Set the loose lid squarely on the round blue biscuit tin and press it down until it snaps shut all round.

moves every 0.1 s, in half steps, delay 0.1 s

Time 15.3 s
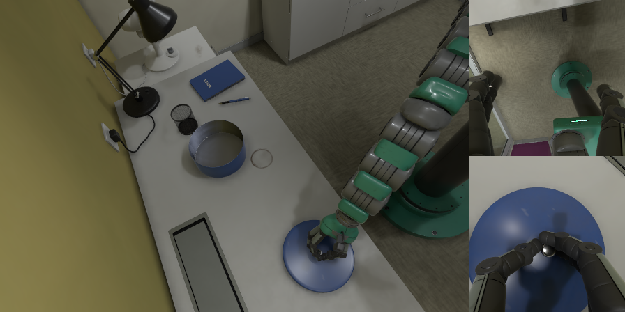C559 R530704282461582458411477538004t500486643i512498642m488517647e592612351 L616627285500600500477500597126t500575645i512426647m488426647e671537310

R500482500501502498500i500499500
R498460499498504499500t500507498i500500501m500487496
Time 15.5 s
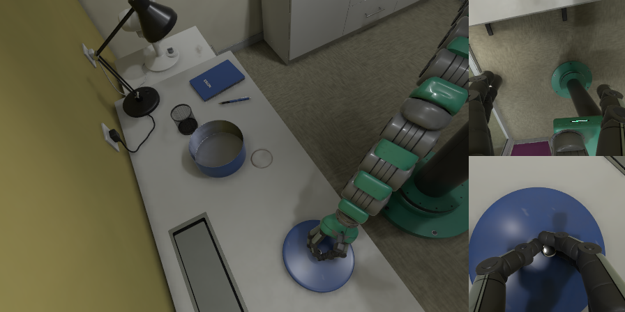C559 R530704282461582458411477538004t500486643i512498642m488517647e593612351 L616627285500600500477500597126t500575645i512426647m488426647e671537310

R497440501500506500500t500503499i500504502m500491497
R489420513501510498500t500502500
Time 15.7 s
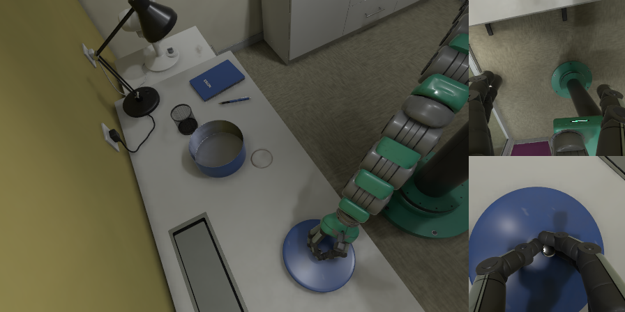C559 R530701282460582458411477539004t500486643i512498642m488517647e593610351 L616627285500600500477500597126t500575645i512426647m488426647e671537310

R478410524501510498500t500505498i500502501m500491497
R464416541501512498500t500507498i500499500m500490497
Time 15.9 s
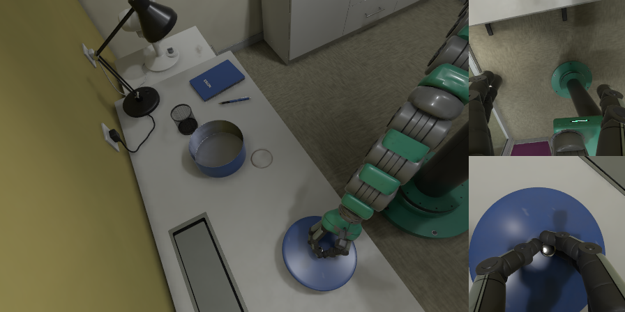C559 R529693283459582460412477542007t500485644i512500644m488517647e594604352 L616627285500600500477500597126t500575645i512426647m488426647e671537310

R453430556503512499500t500509496i500498499m500489497
R443448568503512499500t500511495i500497498m500488496
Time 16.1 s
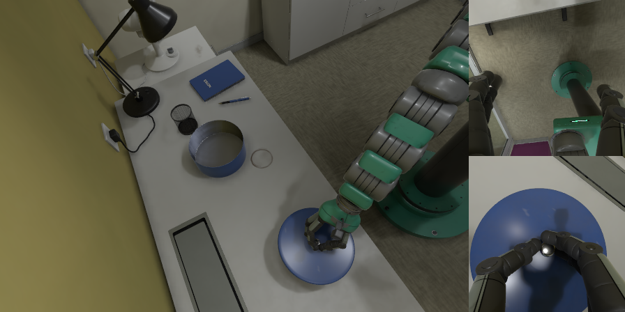C559 R526684287458582461414478546007t500485644i512500644m488516647e594598355 L616627285500600500477500597126t500575645i512426647m488426647e671537310

R437464572501512498500t500511495i500496498m500487495
R435482578501512498500i500497499m500486495
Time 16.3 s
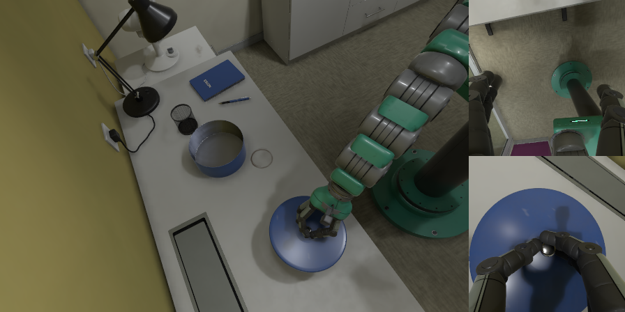C559 R520678294457582463416478549005t500486644i512499643m488517647e591594360 L616627285500600500477500597126t500575645i512426647m488426647e671537310

R433490580502512501500t500511496m500485495
R433498580502510501500
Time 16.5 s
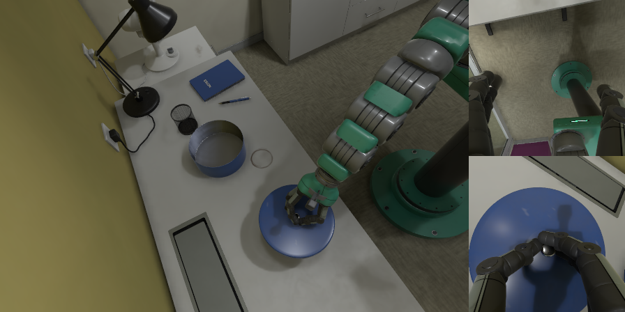C559 R513675302456583465418479553004t500486644i512497642m488517647e588592364 L616627285500600500477500597126t500575645i512426647m488426647e671537310

R434498578500510500500i500498499
R433498580500512500500
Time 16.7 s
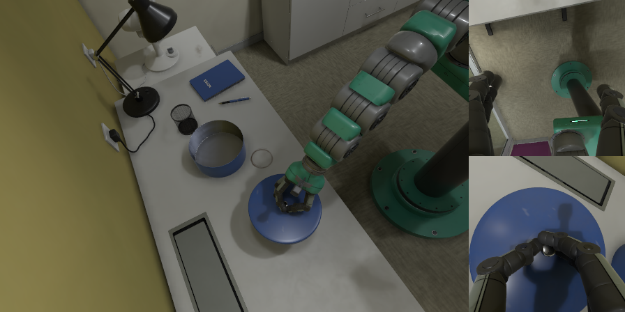C559 R506675311455583468420478556004t500486644i512497642m488517647e583592369 L616627285500600500477500597126t500575645i512426647m488426647e671537310

R433498580502512501500t500511495m500484494
R434498578501512503500
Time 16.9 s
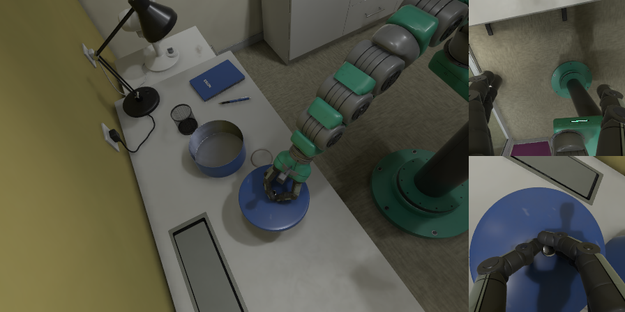C559 R499675319454583469422478559003t500487644i512497642m488517648e579593374 L616627285500600500477500597126t500575645i512426647m488426647e671537310

R431496579499512502500
R433498580499512502500
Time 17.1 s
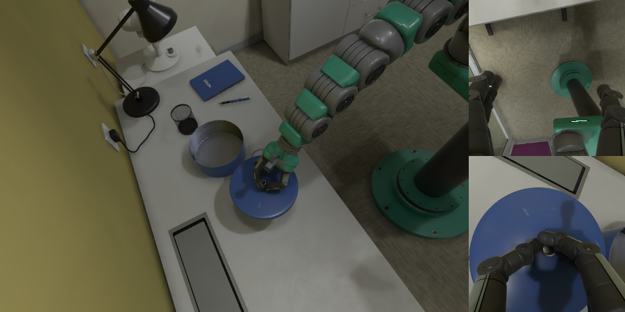C559 R490675330452583472426478563003t500487644i512497642m488517648e573594381 L616627285500600500477500597126t500575645i512426647m488426647e671537310

R433500580500512500500
R435502580500512500500
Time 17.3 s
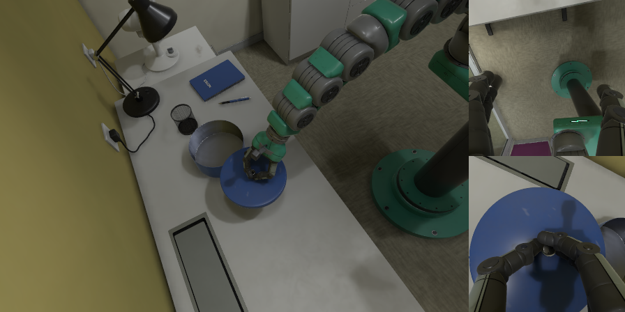C559 R485675336451583473428478565003t500487644i512497642m488517648e571595383 L616627285500600500477500597126t500575645i512426647m488426647e671537310

R435504580499512502500
R433504580499512502500
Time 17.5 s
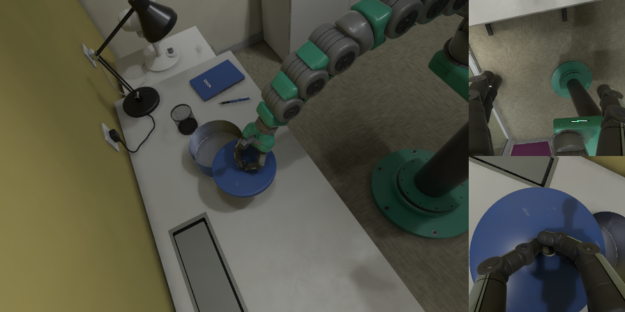C559 R476675346450583476431478569003t500487644i512497642m488517648e564598390 L616627285500600500477500597126t500575645i512426647m488426647e671537310

R433504580499512502500
R433502580499512502500
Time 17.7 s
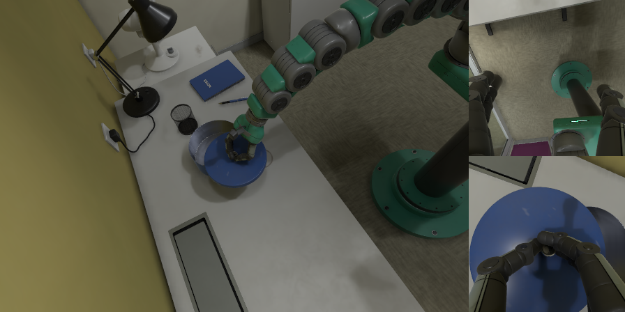C559 R471676353449583477433478571003t500487644i512497642m488517648e562600392 L616627285500600500477500597126t500575645i512426647m488426647e671537310

R436506576501510503500
R445510567501510503500
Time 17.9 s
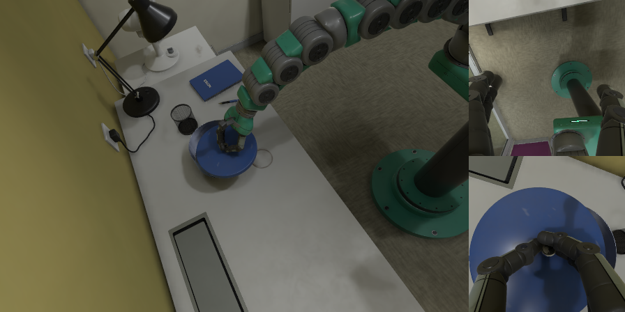C559 R463676361447582479437478574003t500487644i512497642m488517648e558603397 L616627285500600500477500597126t500575645i512426647m488426647e671537310

R455502551499508502500
R470504535499506502500
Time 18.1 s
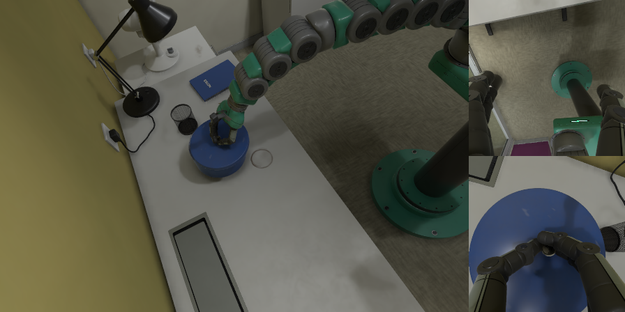C559 R457677369446582482439477576003t500487644i512497642m488517648e554608400 L616627285500600500477500597126t500575645i512426647m488426647e671537310

R483504522
R493500508
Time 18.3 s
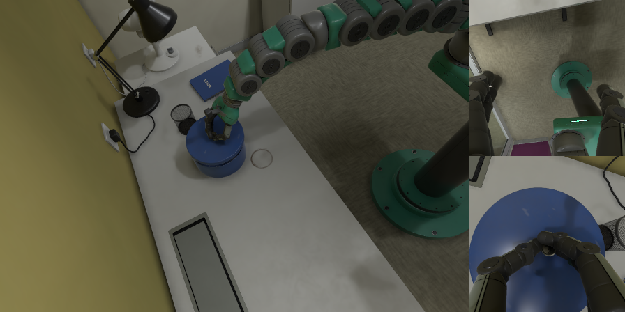C559 R454677373446582483441478578003t500487644i512497642m488517648e552611402 L616627285500600500477500597126t500575645i512426647m488426647e671537310

hold
hold
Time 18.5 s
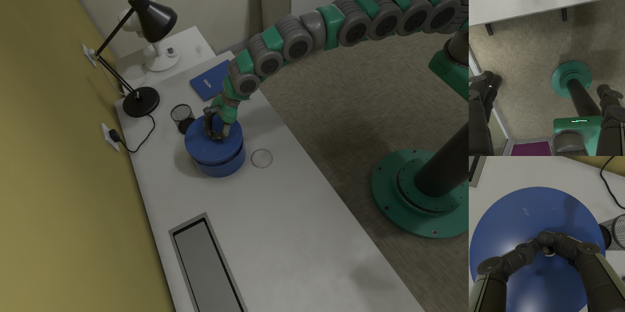C559 R453678374445582483441477578003t500487644i512497642m488517648e552612403 L616627285500600500477500597126t500575645i512426647m488426647e671537310

hold
hold
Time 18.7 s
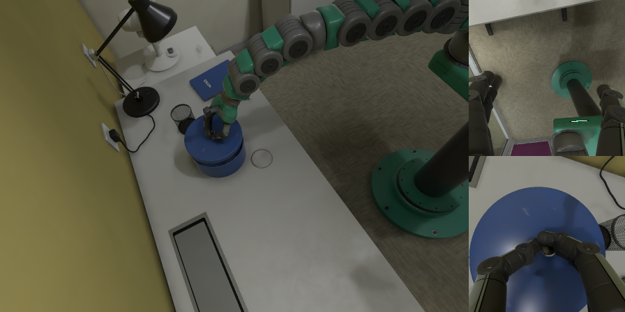C559 R453677374445582483441477578003t500487644i512497642m488517648e552612403 L616627285500600500477500597126t500575645i512426647m488426647e671537310

R499508502493500496500
R499518504486500491500
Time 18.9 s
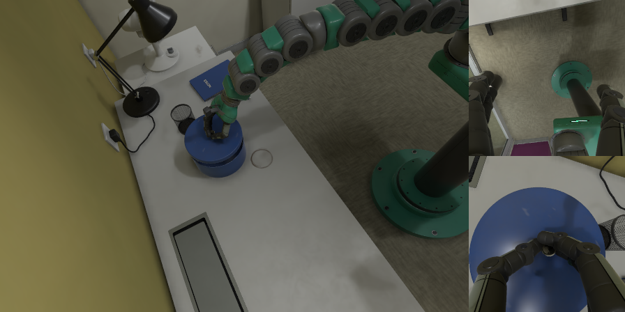C559 R453677374445582483441477578003t500487644i512497642m488517648e552611403 L616627285500600500477500597126t500575645i512426647m488426647e671537310

R498522506488500492500
R500516500
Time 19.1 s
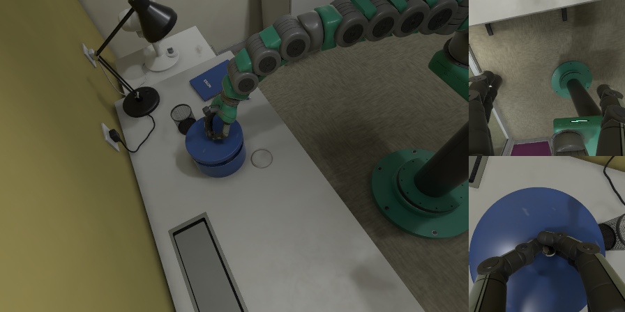C559 R453679374447582479441483579003t500487644i512497642m488517648e550614405 L616627285500600500477500597126t500575645i512426647m488426647e671537310

R502514492
R504510489
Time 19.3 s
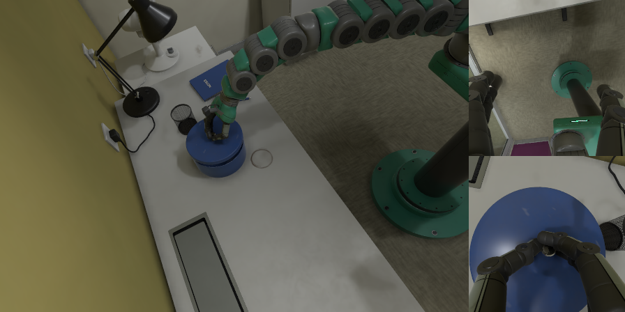C559 R453681374449583477441485579003t500487644i512497642m488517648e549615406 L616627285500600500477500597126t500575645i512426647m488426647e671537310

R504512489506500502500
R503514490511500504500
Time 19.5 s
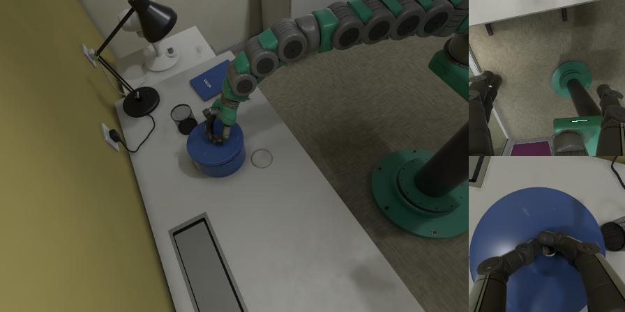C559 R453682373449583477441485579003t500487644i512497642m488517648e549616405 L616627285500600500477500597126t500575645i512426647m488426647e671537310

R502518494511500504500
R501518498508500502500
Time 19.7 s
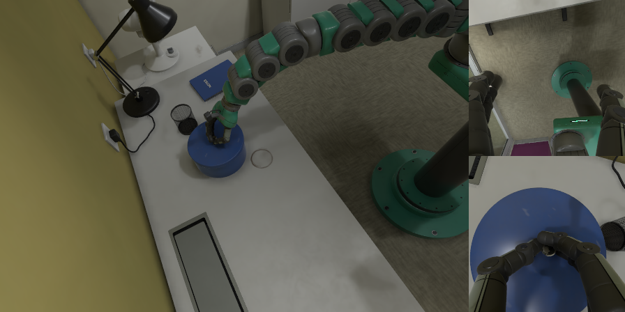C559 R453684372448583480441482578003t500487644i512497642m488517648e550616403 L616627285500600500477500597126t500575645i512426647m488426647e671537310

R500512500
R500504500
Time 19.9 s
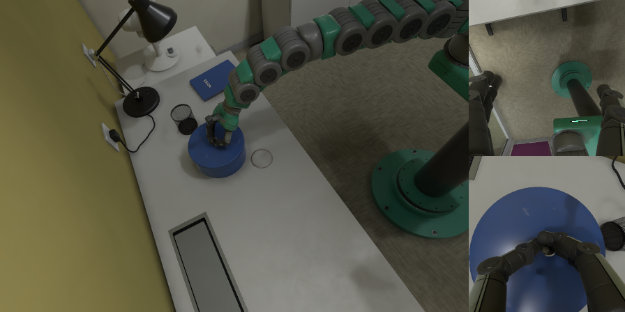C559 R453686372447583483441479578003t500487644i512497642m488517648e550617401 L616627285500600500477500597126t500575645i512426647m488426647e671537310

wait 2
R500506500
R500510500
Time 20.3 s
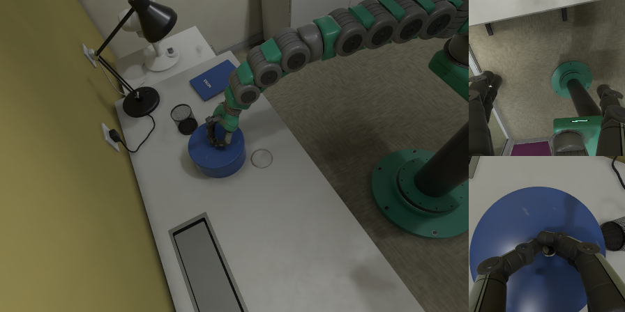C559 R453686372447583483441478578003t500487644i512497642m488517647e550617401 L616627285500600500477500597126t500575645i512426647m488426647e671537310

R500512500
R500512500500500500500
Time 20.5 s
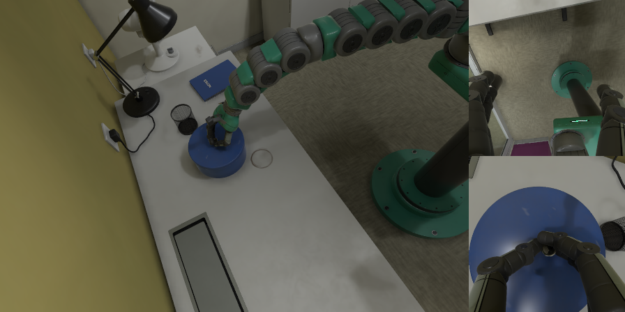C559 R453686372447583483441478578003t500487644i512497642m488517647e550617401 L616627285500600500477500597126t500575645i512426647m488426647e671537310

hold
hold
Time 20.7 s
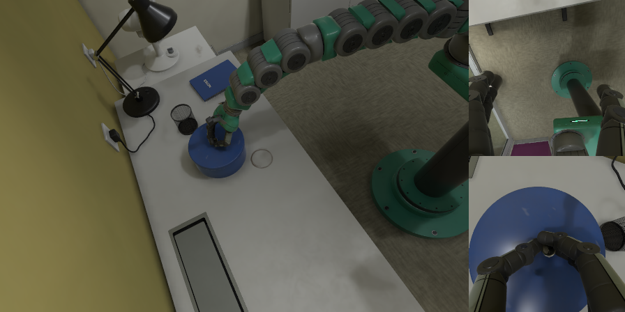C559 R453687372446583483441478578003t500487644i512497642m488517647e551617401 L616627285500600500477500597126t500575645i512426647m488426647e671537310

R500508500t500506498i500499500m500492498
R500506500t500499500i500499500m500499500
R500502500i500501500m500501500
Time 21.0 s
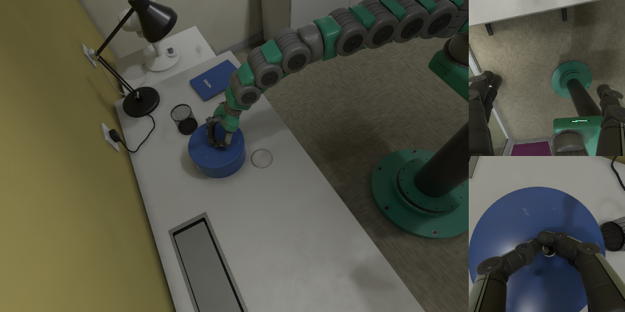C559 R453686372446583483441478578004t500486644i512497643m488517647e551617401 L616627285500600500477500597126t500575645i512426647m488426647e671537310

R500500500t500498500i500502500m500501500
R500498500t500498500i500503500m500502500
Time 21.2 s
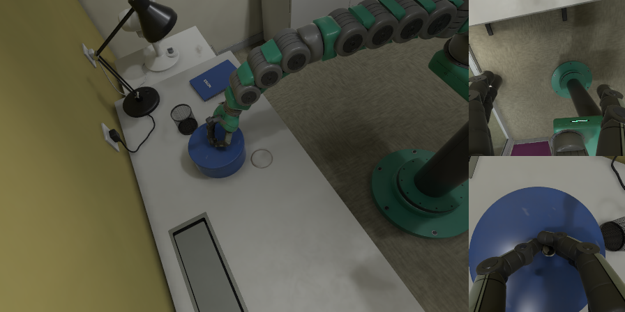C559 R453686372447583483441478578005t500485644i512497643m488518648e551617401 L616627285500600500477500597126t500575645i512426647m488426647e671537310

R500496500t500497500i500504500m500502500
R500494500t500491500i500515502m500507499
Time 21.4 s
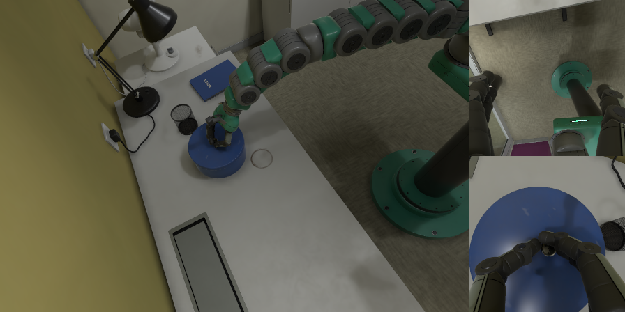C559 R453686372447583483441478578008t500484644i512498642m488519648e550617401 L616627285500600500477500597126t500575645i512426647m488426647e671537310

R500492500t500492501i500520503m500504499
R500488500t500496501i500518503m500501499
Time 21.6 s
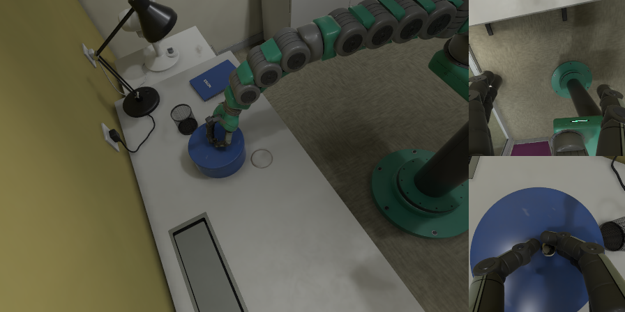C559 R453686372447583483441478578014t500481644i512502643m488521647e550617401 L616627285500600500477500597126t500575645i512426647m488426647e671537310

R500482500t500499501i500513502m500499500
R500472500t500494501i500513502m500505500
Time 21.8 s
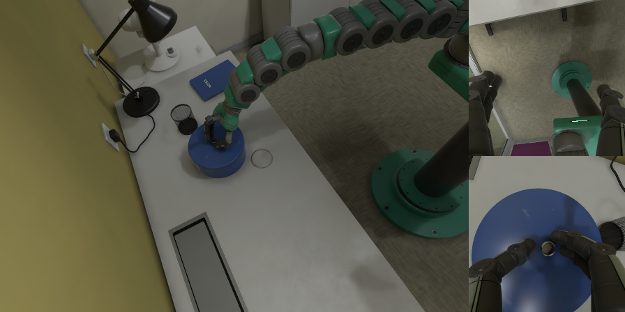C559 R453685372447583483441478578026t500476645i512516645m488524647e551617401 L616627285500600500477500597126t500575645i512426647m488426647e671537310

R502462501t500491500i500512501m500508500
R510442503
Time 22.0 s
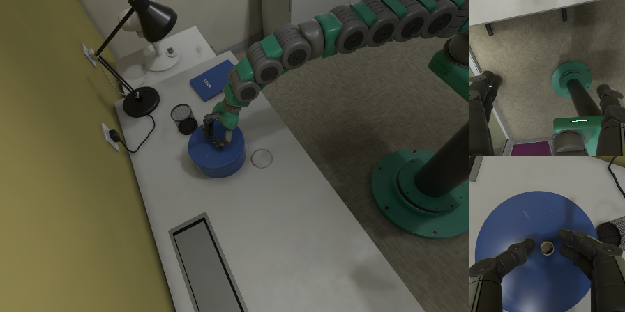C559 R453682372447583483441478578031t500475645i512522646m488524647e551615401 L616627285500600500477500597126t500575645i512426647m488426647e671537310

R519428506t500496500
R529420509
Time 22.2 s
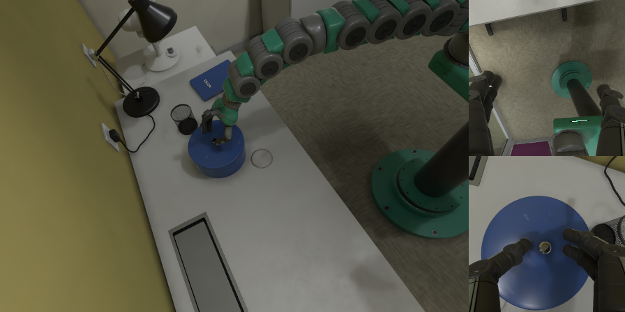C559 R454677372447583483441478578043t500469645i512529647m488529647e552611402 L616627285500600500477500597126t500575645i512426647m488426647e671537310

R534428511
R538438512
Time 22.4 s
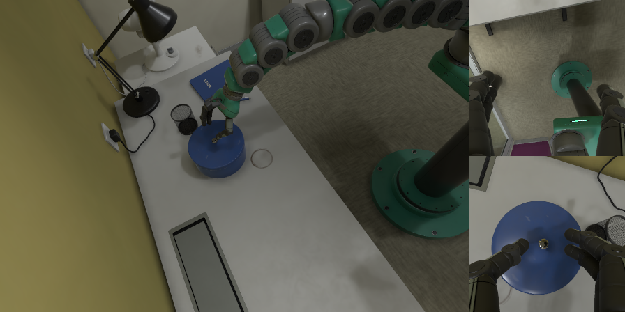C559 R457668373446583483441478578046t500468645i512531647m488531647e555603403 L616627285500600500477500597126t500575645i512426647m488426647e671537310

R536446511
R529466509
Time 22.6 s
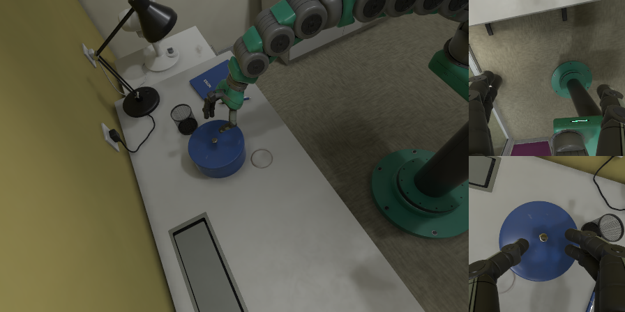C559 R461661374446583483441478578046t500468645i512531647m488531647e559595404 L616627285500600500477500597126t500575645i512426647m488426647e671537310

R517478505
R510496503
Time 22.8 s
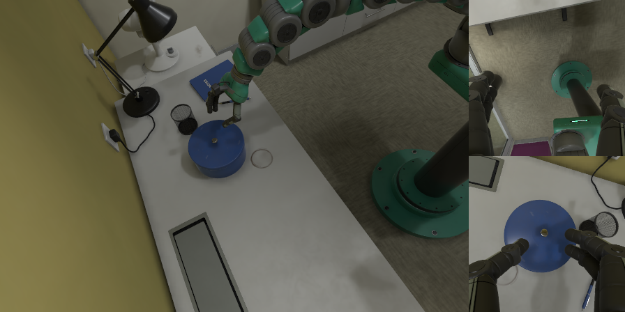C559 R464657375446582483441478578046t500468645i512531647m488531647e562589405 L616627285500600500477500597126t500575645i512426647m488426647e671537310

hold
hold
